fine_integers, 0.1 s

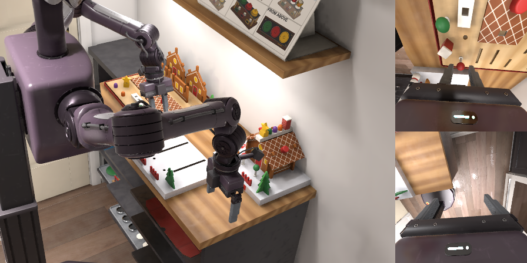R 363 -400 192, 0 0 -100, 0 -100 0, 110. L 456 205 69, 3 -33 -94, 100 8 0, 36. Base. Camera -205 -1249 1169, 40 70 -59, 89 -45 6
36321,-39981,19161,-31404,-1,35,11000,45555,20475,6940,19485,21076,-3339,3638,0,0,0

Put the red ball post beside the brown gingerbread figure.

36305,-39965,19168,-31407,0,18,11000,45517,20116,5842,19399,21099,-3384,3638,7,2,0
